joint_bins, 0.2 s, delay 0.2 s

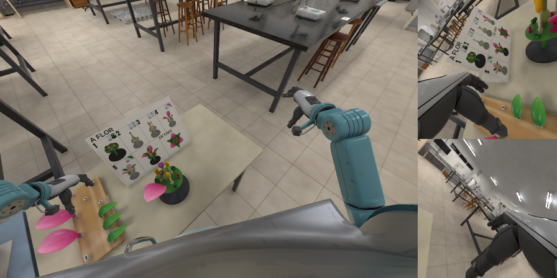R joints -7 27 20 131 20 -62 13, 442 -400 1146, 47 -9 -88, 87 -15 48, 96, tips 15 -12 123, 21 106 124, 4 106 125. L joints 38 78 -73 106 51 -35 29, 362 404 959, -17 8 -98, -95 24 18, 90, tips 15 5 125, 21 -100 125, 4 -99 126. Torso joints 490. Base. Head -13 53. Camera 94 -17 1538, 58 -13 -80, -23 -97 0

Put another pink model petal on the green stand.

128 128 128 128 128 128 128 255 128 128 128 128 128 128 128 128 128 125 116 119 108 87 107 192 239 128 128 128 128 128 128 128 128 128 128 128 128 128 128 128
